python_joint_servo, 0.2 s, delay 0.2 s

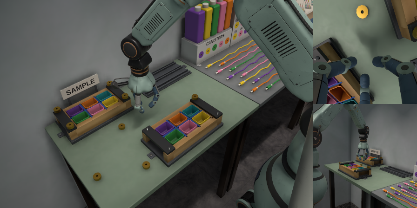R joints -16 32 98 -4 42 77, 479 145 871, 0 -1 -100, 53 -85 1, 32, tips 0 -25 146, 21 12 147, -21 12 147. Torso joints 251. Base. Camera -93 534 1496, 59 -46 -67, -65 -76 -5
arm.servo_j([-0.287, 0.556, 1.702, -0.078, 0.738, 1.350])
arm.gripper.move(0.032)
arm.move_thumb(0.000, -0.025, 0.146)
arm.move_index(0.021, 0.012, 0.147)
arm.move_middle(-0.021, 0.012, 0.147)
torso.move(0.251)
base.move(0.000, 0.000, 0.000)

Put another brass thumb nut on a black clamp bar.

arm.servo_j([-0.377, 0.682, 1.503, -0.088, 0.814, 0.755])
arm.gripper.move(0.033)
arm.move_thumb(0.000, -0.025, 0.147)
arm.move_index(0.021, 0.013, 0.147)
